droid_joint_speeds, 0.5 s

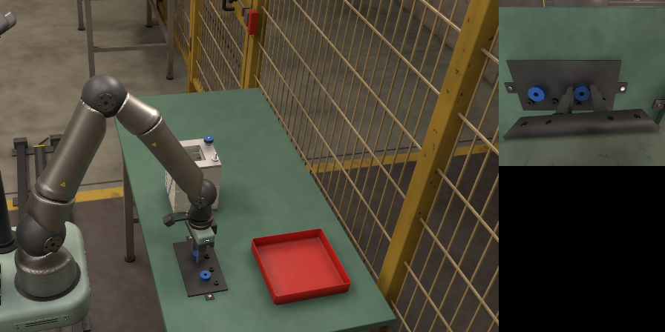R joints -28 25 -32 125 22 36 -25, 442 3 20, 0 0 -100, -9 100 0, 31. Torso joints 485. Base. Camera 104 -1162 1281, 29 74 -61, 95 -30 10

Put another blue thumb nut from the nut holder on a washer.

[-0.05, -0.08, -0.05, -0.02, -0.08, 0.09, 0.06, 1.00, 0.000, 0.000, 0.000, 0.000]
